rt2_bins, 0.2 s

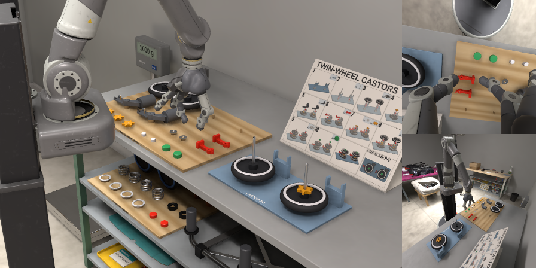R 432 89 138, -1 1 -100, -46 89 1, 45, tips 0 -35 176, 30 125 157, 0 33 178, -30 116 165. Base. Camera -78 -1482 907, 29 85 -44, 95 -32 0

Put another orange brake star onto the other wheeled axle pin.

0 110 162 120 127 128 140 179 128 128 128 128 128 128 128 128 128 128 128 128 128 128 128
